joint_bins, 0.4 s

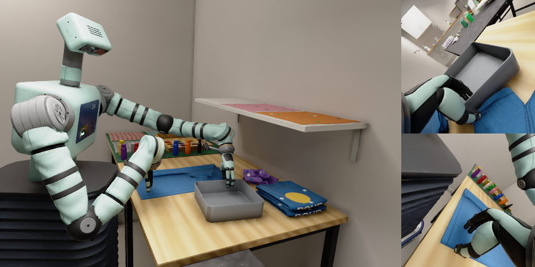R joints 28 13 -28 125 97 -128 12, 328 -14 826, 0 0 -100, -10 99 0, 35, tips 12 16 105, 18 63 106, 3 63 105. L joints 74 23 -44 50 106 -78 -27, 628 26 829, 0 0 -100, -20 98 0, 32, tips 12 -17 105, 18 -61 105, 3 -61 105. Torso joints 201. Base. Camera 454 -950 1242, 6 97 -22, 100 -6 4

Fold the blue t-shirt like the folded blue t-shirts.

128 128 128 128 128 128 128 110 128 128 128 128 128 128 128 128 128 128 128 128 128 128 128 128 49 128 124 128 128 132 128 128 133 128 128 128 128 128
